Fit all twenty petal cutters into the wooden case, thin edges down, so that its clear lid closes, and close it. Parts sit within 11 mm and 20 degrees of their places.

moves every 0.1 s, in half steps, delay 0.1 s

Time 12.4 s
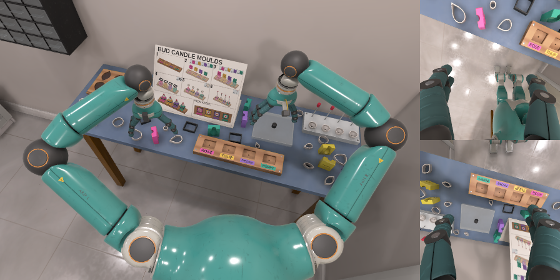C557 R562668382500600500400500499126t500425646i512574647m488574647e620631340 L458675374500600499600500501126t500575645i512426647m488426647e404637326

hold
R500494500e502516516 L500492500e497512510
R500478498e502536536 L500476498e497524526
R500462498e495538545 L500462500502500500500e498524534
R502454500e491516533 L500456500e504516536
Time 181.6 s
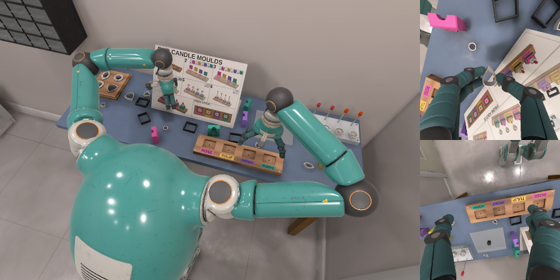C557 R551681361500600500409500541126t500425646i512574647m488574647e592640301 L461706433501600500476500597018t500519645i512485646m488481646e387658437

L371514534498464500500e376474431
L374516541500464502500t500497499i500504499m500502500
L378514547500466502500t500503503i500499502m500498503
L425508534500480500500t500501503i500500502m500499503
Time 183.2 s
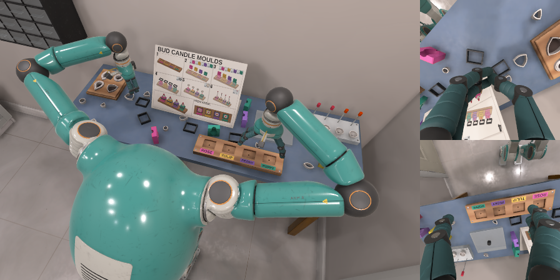C557 R551681361500600500409500541126t500425646i512574647m488574647e592641301 L424696445501600500445500583000t500505644i512497646m488496646e355649417

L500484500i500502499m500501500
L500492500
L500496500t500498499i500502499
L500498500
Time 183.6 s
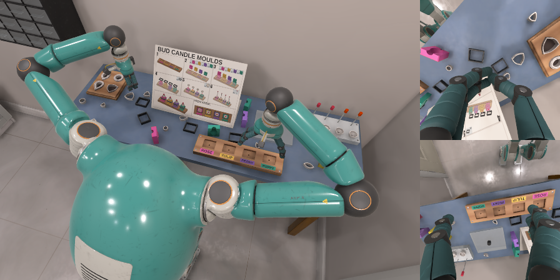C557 R551681361500600500409500541126t500425646i512574647m488574647e592641301 L424692445501600500445500583000t500505645i512496646m488495646e356649417

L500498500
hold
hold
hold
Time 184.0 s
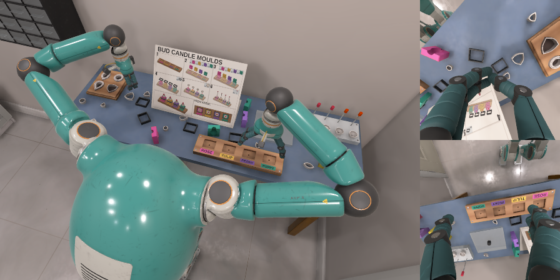C557 R551681361500600500409500541126t500425646i512574647m488574647e592641301 L424691445501600500445500583000t500505645i512496646m488495646e356649418

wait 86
L502502500
L514506497t500503500i500498500m500497500
L527512493t500518502i500483502m500483502
L541518490t500529501i500474501m500469501
L549520487t500532500i500471500m500474500
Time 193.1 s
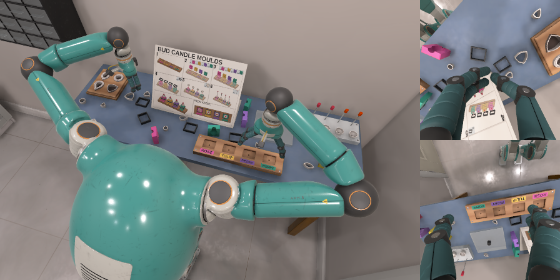C557 R551681361500600500409500541126t500425646i512574647m488574647e592641301 L428693444500600500445500583009t500514646i512488648m488487647e358650420

L559524484t500523499i500475499m500477499
L568530481e550516539
L576534480i500492499e561518542
L580534479e567520541
